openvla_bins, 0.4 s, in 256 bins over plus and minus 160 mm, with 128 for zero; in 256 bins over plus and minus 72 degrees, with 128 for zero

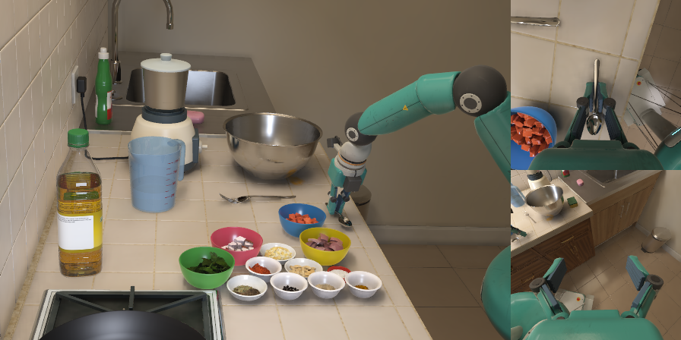R 735 -250 1795, -81 29 51, 44 -28 85, 96. L 187 86 1617, -16 74 65, 96 -4 29, 6. Camera 696, 8 -92 -38

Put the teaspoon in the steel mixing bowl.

128 128 128 128 128 128 255 123 69 124 134 128 133 1
